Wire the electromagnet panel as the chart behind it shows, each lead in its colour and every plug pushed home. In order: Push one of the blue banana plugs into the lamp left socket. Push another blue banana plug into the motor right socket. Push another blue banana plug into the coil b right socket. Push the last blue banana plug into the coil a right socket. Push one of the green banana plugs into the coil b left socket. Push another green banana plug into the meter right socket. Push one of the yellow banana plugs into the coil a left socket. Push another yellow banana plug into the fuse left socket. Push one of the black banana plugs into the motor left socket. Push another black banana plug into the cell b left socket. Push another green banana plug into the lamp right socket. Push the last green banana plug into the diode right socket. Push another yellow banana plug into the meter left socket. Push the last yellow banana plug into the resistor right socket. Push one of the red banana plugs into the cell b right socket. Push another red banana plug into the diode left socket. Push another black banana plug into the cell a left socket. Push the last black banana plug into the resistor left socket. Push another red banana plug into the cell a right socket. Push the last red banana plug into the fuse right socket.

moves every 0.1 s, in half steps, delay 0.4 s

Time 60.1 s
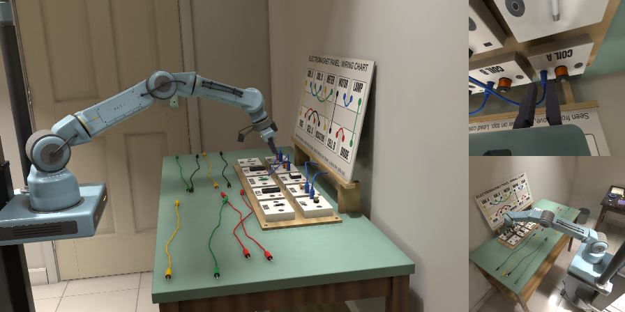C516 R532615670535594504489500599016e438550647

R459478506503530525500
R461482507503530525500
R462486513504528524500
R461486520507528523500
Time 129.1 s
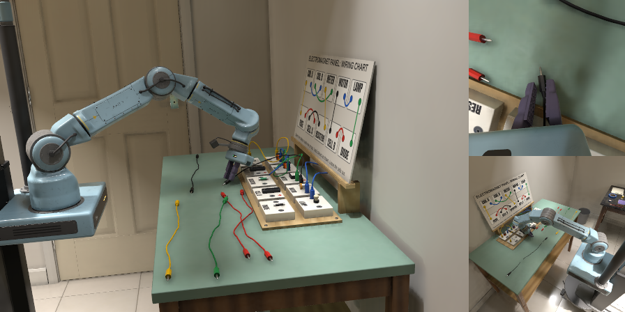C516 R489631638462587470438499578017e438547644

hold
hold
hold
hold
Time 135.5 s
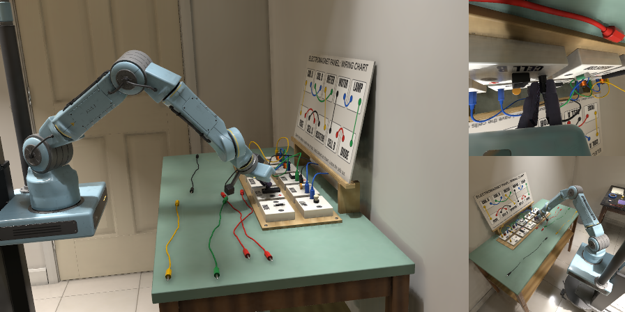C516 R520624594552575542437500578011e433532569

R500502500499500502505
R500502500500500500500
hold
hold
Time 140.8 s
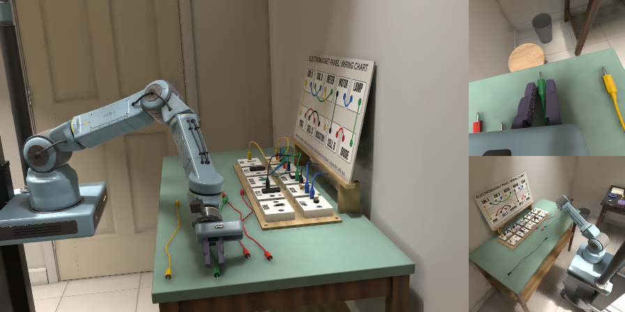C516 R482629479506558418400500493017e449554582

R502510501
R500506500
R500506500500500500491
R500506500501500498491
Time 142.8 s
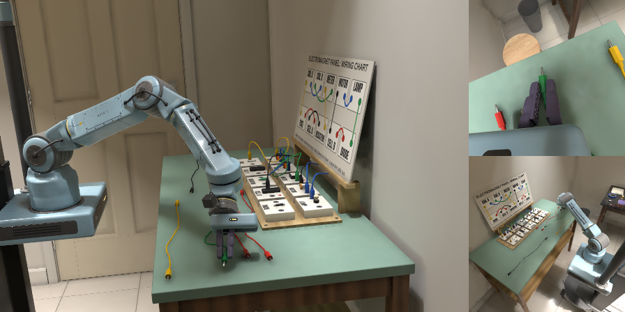C516 R488626486493570429401501511011e445549574

R533480570526528490500
R527478575526528490500
R525480577526528490500
R525482577524528489500
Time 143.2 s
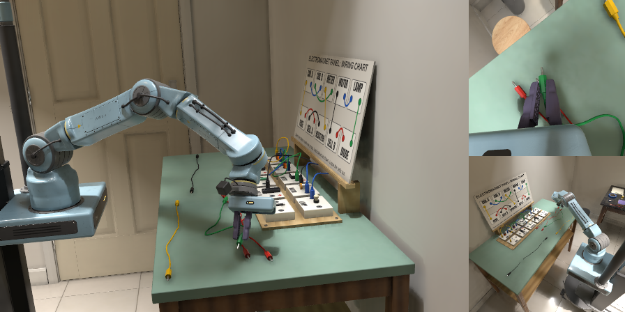C516 R498622499483584448405500530011e444550570

R529484572523528485500
R533484570523528485500
R537486566523528485500
R538490561522526482500
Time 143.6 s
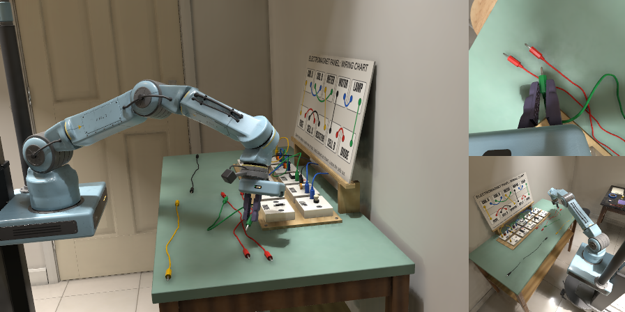C516 R504618515482593469413500550011e444551571

R540488555519526479500
R543488552519528479500
R545492546518528481500
R544494544518528478500
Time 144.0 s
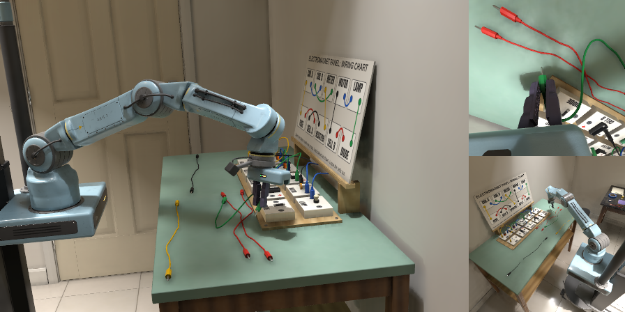C516 R511614530489599488425500566011e445550572

R543496540516528477500
R542496534514526476500
R543498530512526476500
R544498525512528476500
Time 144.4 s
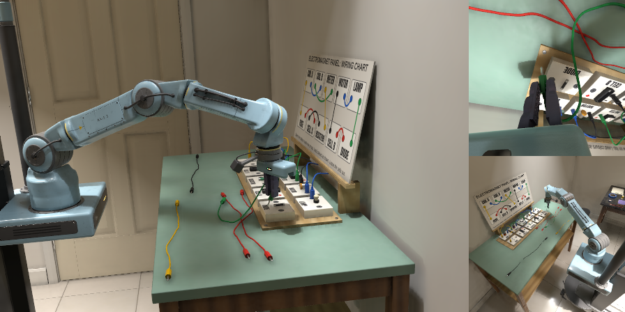C516 R520612541503600503440500580011e445550572

R546500519511528473500
R545504511509528473500
R546504506509528473500
R549506503506526474500
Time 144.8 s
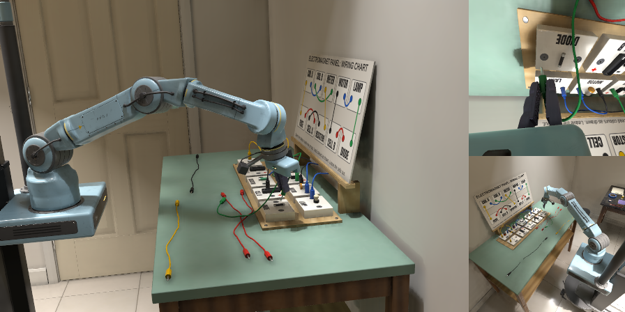C516 R528612548519598510455500589011e444548573

R542506498504524475500
R538508497503518477500
R534510496501510483500
R531516497500506490500
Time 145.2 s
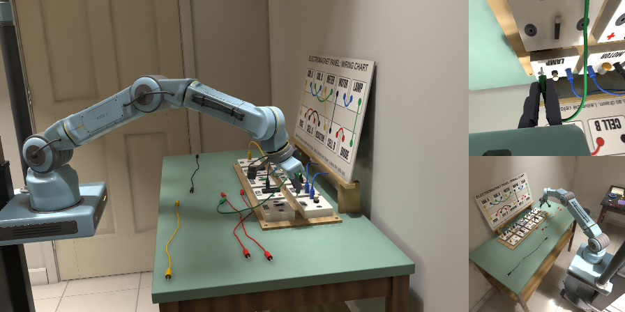C516 R539612551543590511477499597011e444547574

R520514498
R508512499
hold
hold
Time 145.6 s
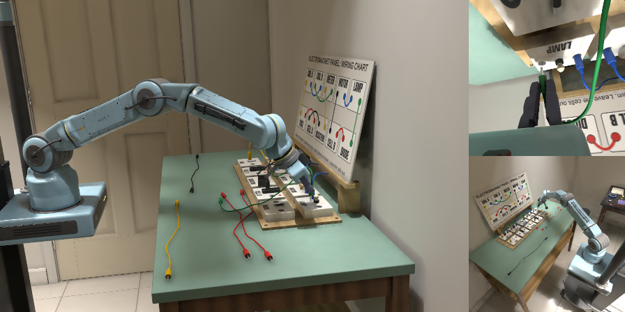C516 R548614551556583507488500599011e445549574

hold
hold
hold
R506502499
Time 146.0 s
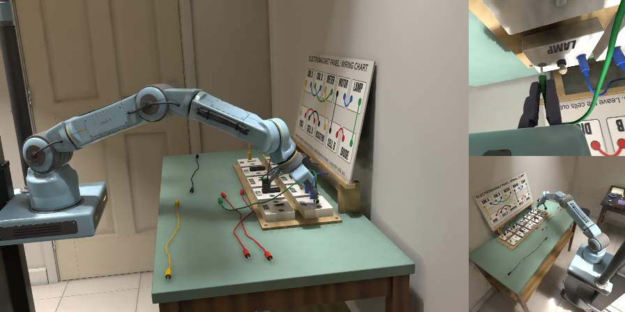C516 R550617551557582507489500599011e446553574

R512502502
R512506502
R510506500
R506508499
R503508500
R500510500
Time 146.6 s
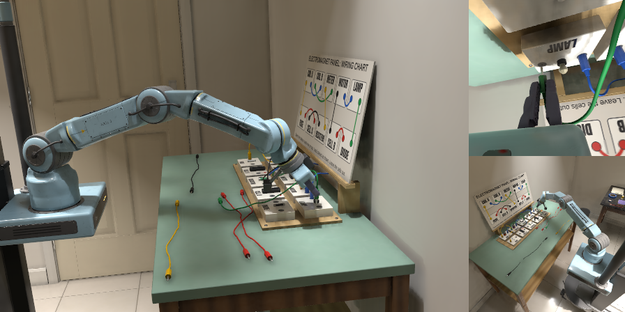C516 R551617551557582507489500599011e447555574

R500512500
R500510500
R498510499
R498508499
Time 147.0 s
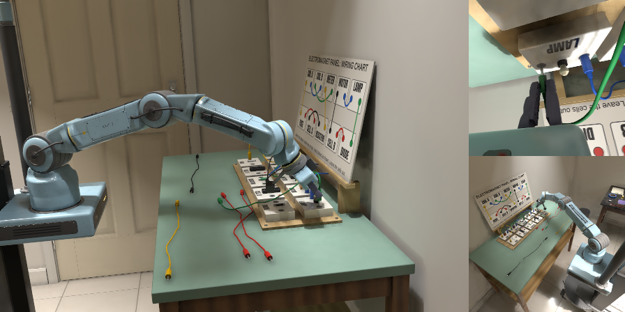C516 R552618551557582507488500599011e448558574

hold
hold
R498516499
R498526499
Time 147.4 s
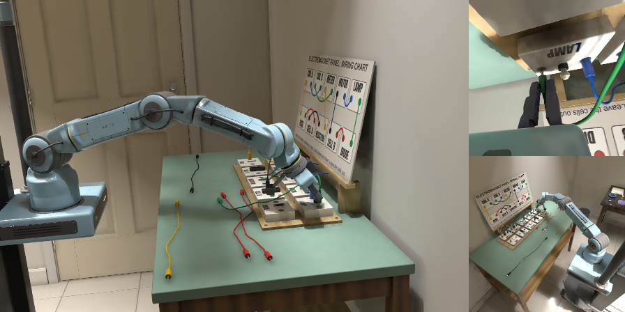C516 R552620551557582507488500599011e448559574

R500534500
R498534499
R500534500
R498528499
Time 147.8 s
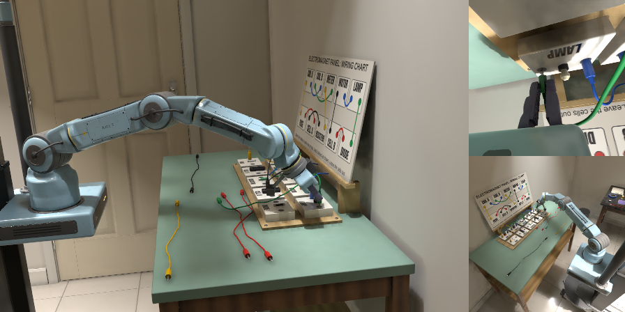C516 R552620551557582507488500599011e448559574

hold
R500526500
R500516500
R500504500
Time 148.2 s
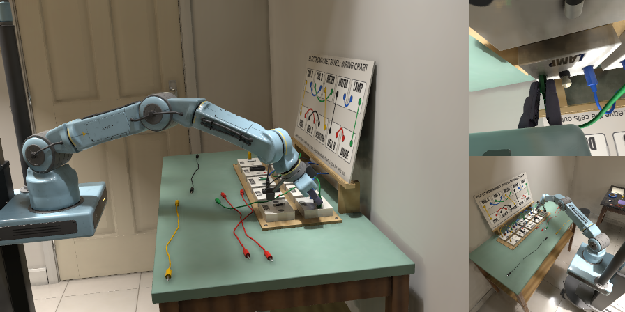C516 R552623551559581506488500599011e449560573

R500502500
hold
hold
R498502499502500501510
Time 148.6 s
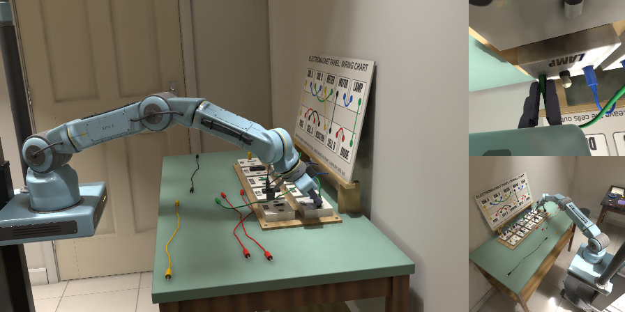C516 R552623551558581506488500599011e448560573

R498502499500500500505
hold
hold
hold
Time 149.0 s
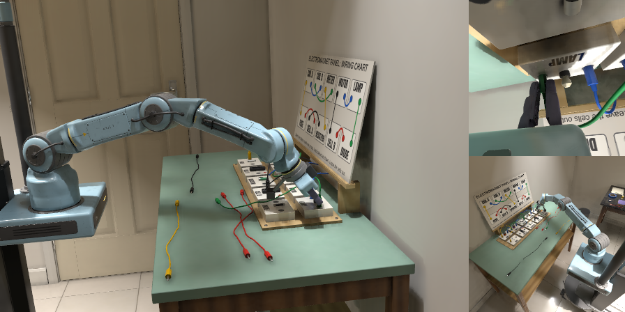C516 R552623551557582507489500599011e449560574

hold
R490484500
R479466501
R465444502500502500500
R457436506500506503500e470416522
R460440509499518507500
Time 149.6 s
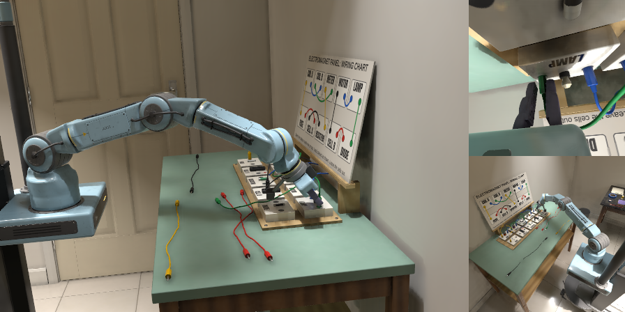C516 R552623551557582507488500599016e449560574

R468452508500528513505
R472462506501530521500
R475466506501528527500
R475470508505526529500
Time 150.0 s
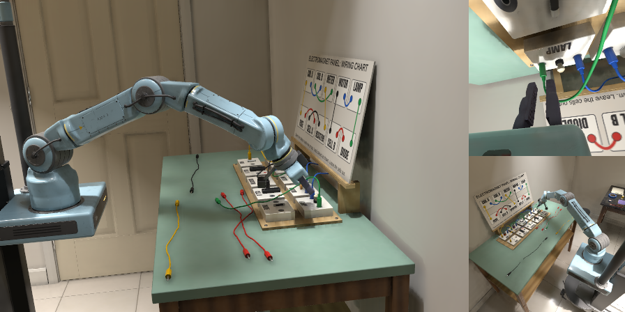C516 R545613551557582505491500600016e443545575

R473474511505524529500
R467474512506524531500
R462476518507526529500
R458480520510526529500
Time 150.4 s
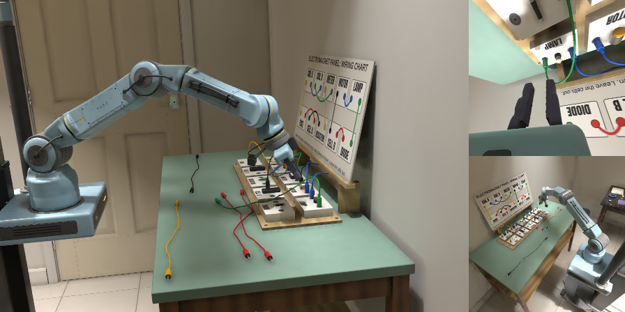C516 R539604552548588496509500600021e442539586

R457480522510524529500
R457484522512524530500
R457488527513524528500
R459492529514526527500
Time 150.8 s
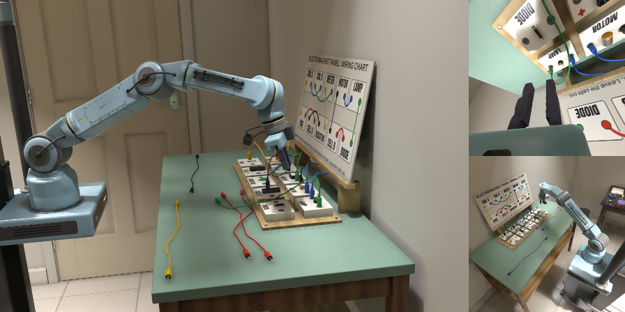C516 R531597555525597493530499595021e444540590

R461494530515526525500
R462498531518526525500
R461502533518524525500
R461506535520524524500
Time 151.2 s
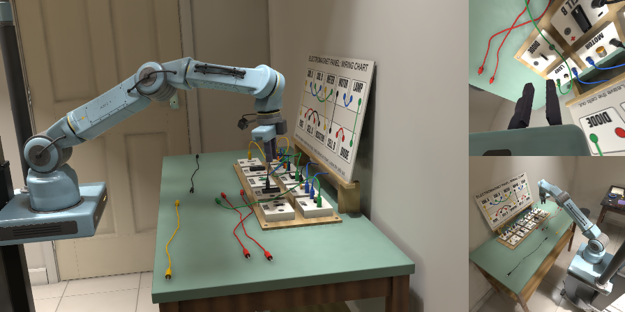C516 R522593560504600498548500588021e444541591

R464510538521526522500
R467516538522526523500
R470522537524524522500
R469528539523524519500
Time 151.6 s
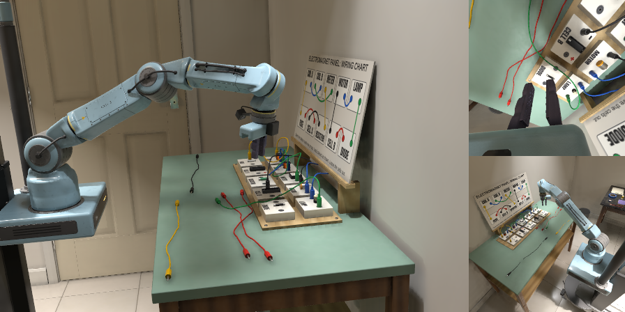C516 R513592566487599511564500577021e444541591

R466530539523526519500
R462534541525526517500
R460540540526524516500
R457544540526524513500e499494514
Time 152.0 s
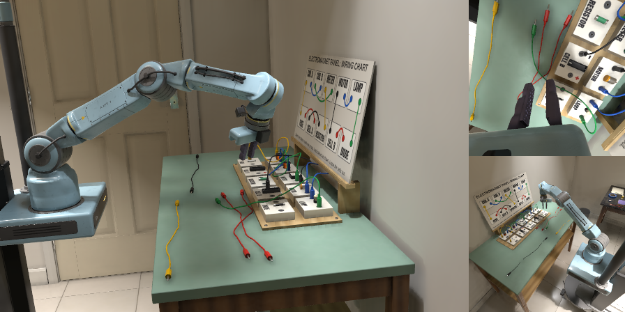C516 R506595574476592530577499564021e444540591

R460550537526524513500
R464552535527524511500
R466556529527524511500
R471558526527520509500
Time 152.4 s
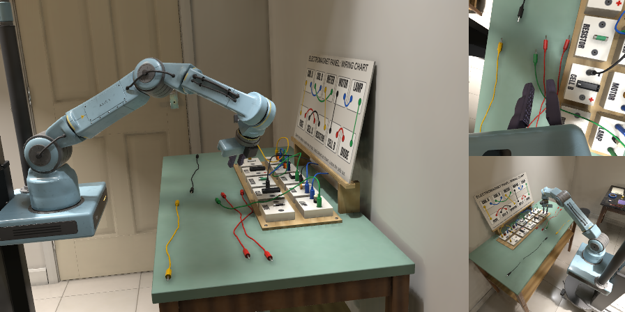C516 R498603583473582551588500547021e443538593

R479554519523512506500
R486548511515506504500
R492540507507502503500
R496526505
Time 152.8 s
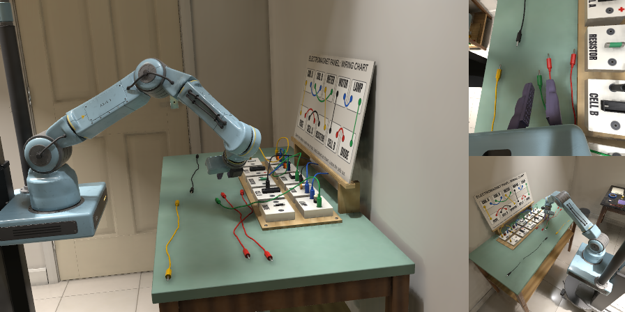C516 R490615590478567571595500530021e444539594

R500516500
hold
R500502500
hold
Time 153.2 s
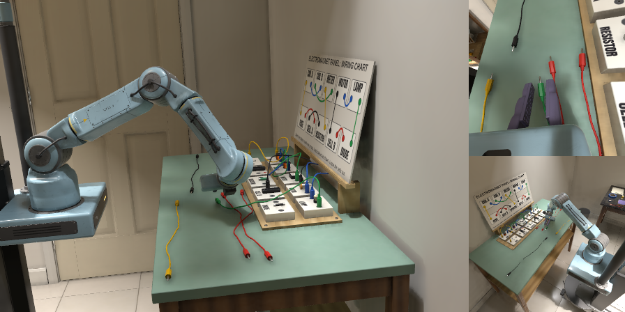C516 R487625593480557579597500524021e446545591

hold
hold
R491510495501498498496
R485518493
R489520494
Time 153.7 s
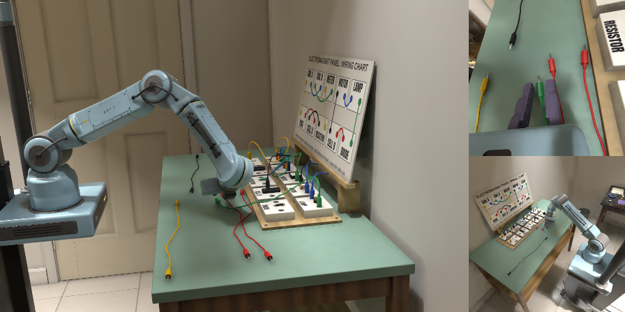C516 R486627593480557579597500525021e447546591

R497516497
R498514499
R497512497
R497512500
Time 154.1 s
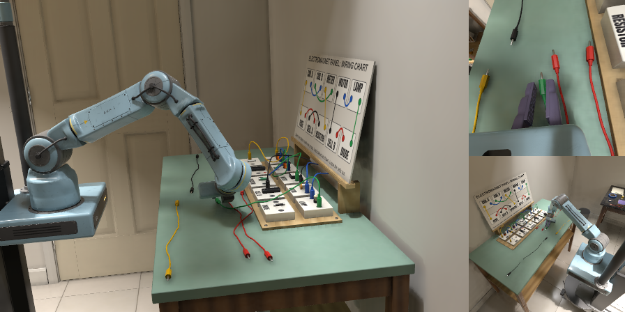C516 R484630592479557580597500525017e447547590

R500510500
hold
R500504500
R500504500498500499491
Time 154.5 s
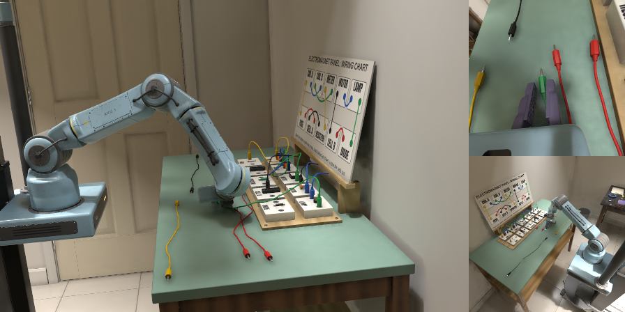C516 R484633592479557580597500525017e448549590

R500504500498500499491
R500504500500500500483
hold
hold
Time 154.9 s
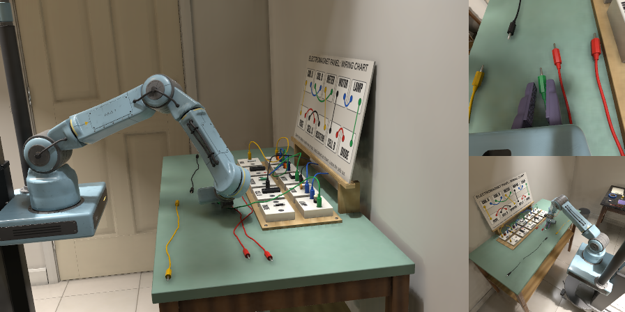C516 R484633592479557580597500525017e448549589

hold
hold
hold
R503486500498500499500
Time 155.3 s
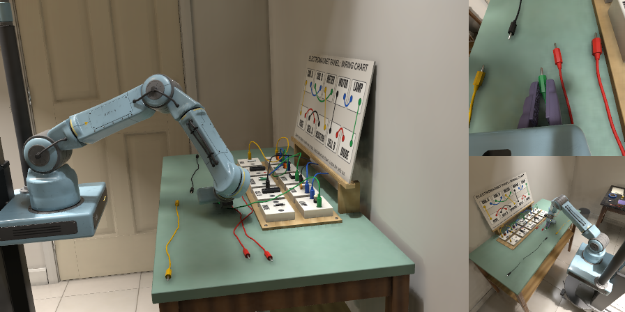C516 R484633592479557580597500525011e448549589

R504464498
R505440494491492498500e485462516
R509430489485486496500
R515432484479480494500
R517440475476476491500
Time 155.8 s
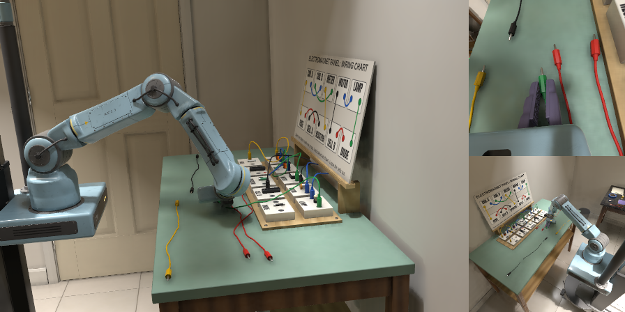C516 R484631592479557579597499526011e448549589

R523450472475474490500
R525456469474474487500
R528466466476474486500
R530472463476474486500
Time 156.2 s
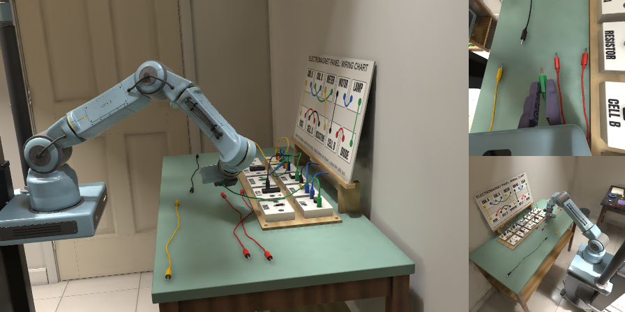C516 R486617589473567569593500537011e444540593

R534480461477474484500
R534484461478474482500
R533488460478474482500
R534492458478474480500
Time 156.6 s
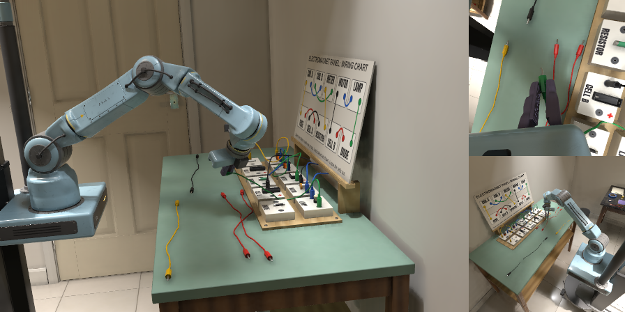C516 R492608582469581549584499554011e442536594

R534498458479474478500
R534500461482474478500
R534502461482474478500
R533504460483474476500
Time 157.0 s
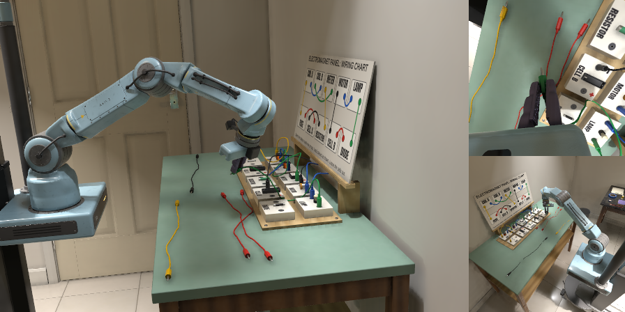C516 R499604573472592529571500570011e443538593

R530508463485474475500
R530508465486476473500
R528510469487476474500e495488506
R525512472489474473500
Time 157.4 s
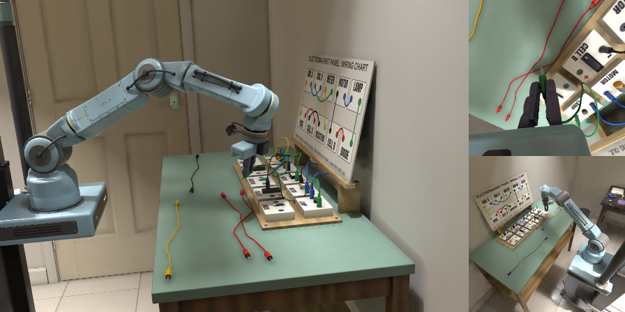C516 R507604564484598511556500583011e443538593

R523512475489474473500
R522512476491476472500
R520512478493474471500
R518514478494474472500
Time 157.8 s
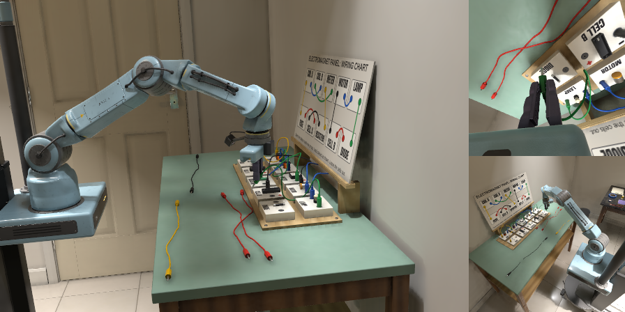C516 R513606557501600500538500592011e442537593

R515512484495474471500
R513514487497476469500
R510510490498476470500
R510512490500474472500
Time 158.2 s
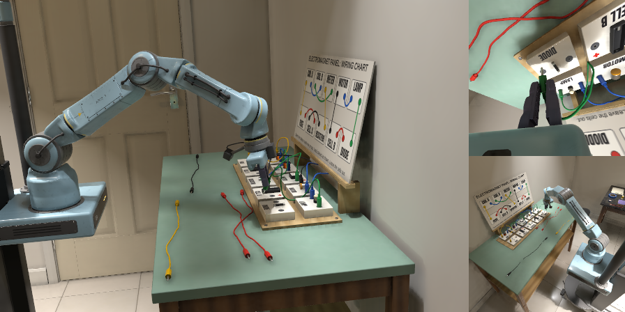C516 R518609552522597496519500598011e440533591

R508512493501478473500
R505510497503484477500
R507510498501490483500
R507516498502494488500
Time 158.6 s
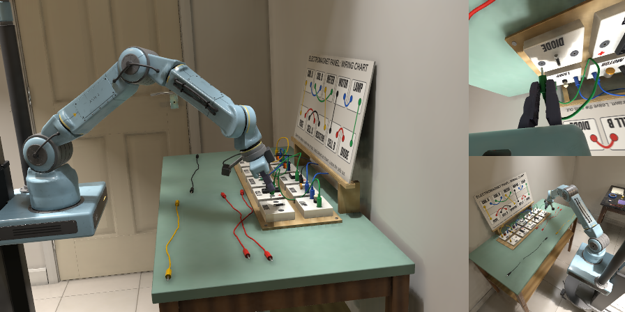C516 R521611549540591499502500600011e435529583

R506518499
R503512500
hold
R500502500
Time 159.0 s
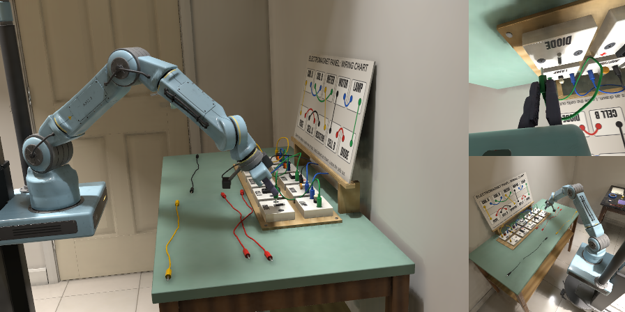C516 R523614548554584506489500599011e431528572

hold
hold
hold
R506500499
R510502500
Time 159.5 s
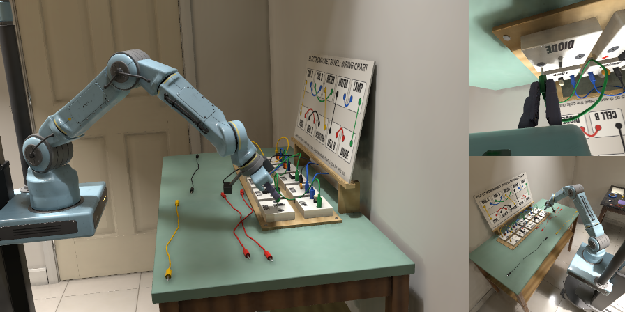C516 R523617548556582507488500599011e431530569

R510506500
R508508499
R506510499
R503510500
R500510500
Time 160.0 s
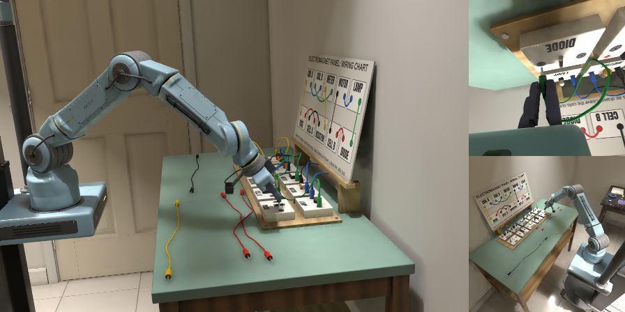C516 R525617548556582507488500599011e432531569

R500510500
R500510500
R500510500
hold
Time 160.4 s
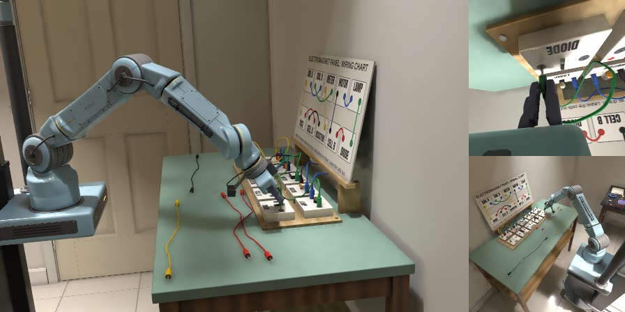C516 R526619548556582507488500599011e433532569

hold
R500506500
hold
R500508500
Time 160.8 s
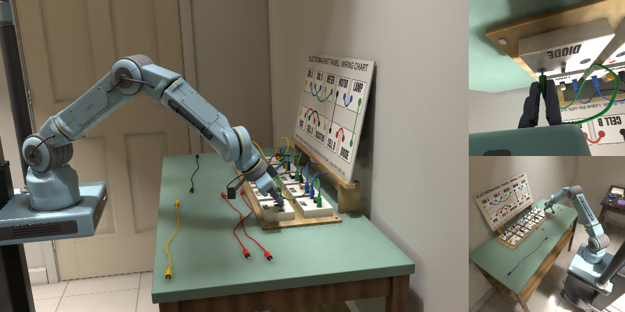C516 R526620548557582507488500599011e434533568

R500516500
R500526500
R500530500
R500536500
R500532500
R500530500
hold
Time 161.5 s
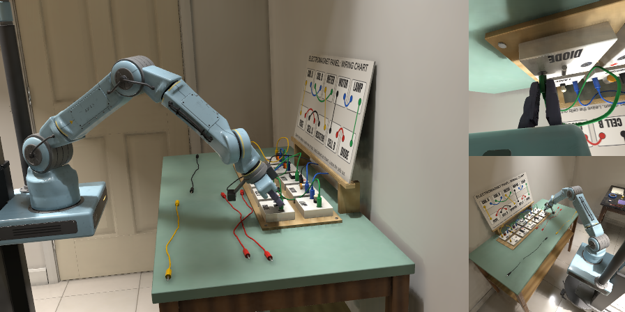C516 R526622548557582507488500599011e434534567

R500528500
R500516500
R500506500
R500504500
hold
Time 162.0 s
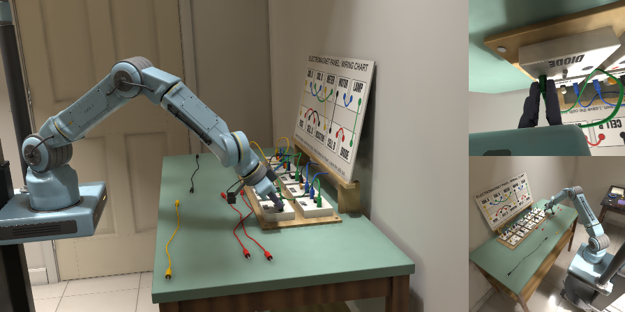C516 R526623548558581506488501599011e434535566

hold
R500504500500500500510
R500504500500500500505
hold
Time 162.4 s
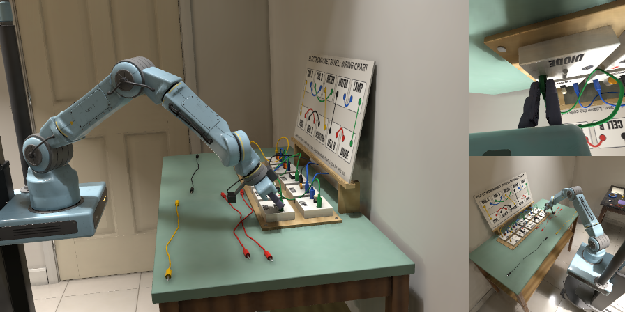C516 R526623548557582507488500599011e434535567

hold
hold
hold
R488486498500500503500
R477472500499500507500
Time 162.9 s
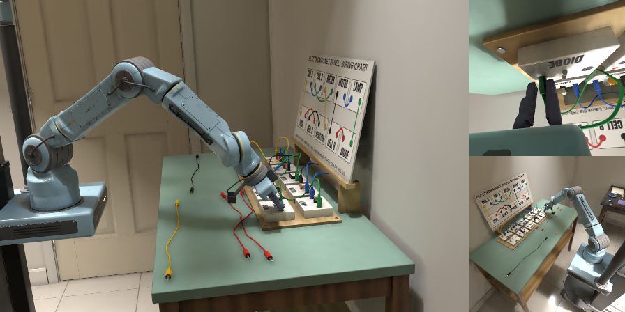C516 R526623548557582507488500599016e434535567

R472460500499500514500
R472460503497498523500
R472460500496494530500
R470460499495486532505
R471464495493478531500
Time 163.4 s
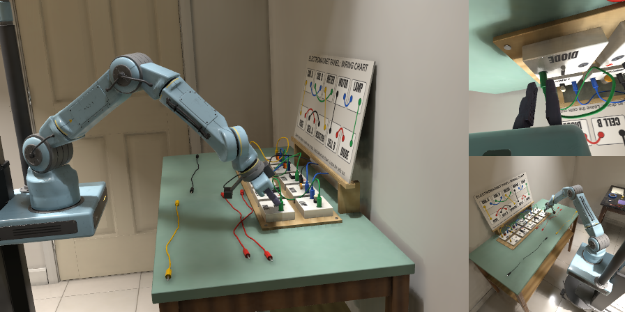C516 R523619548554584507488500599016e433532568

R474470494493474528500
R475474493493472525500
R475476490493472525500
R473478486491472524500
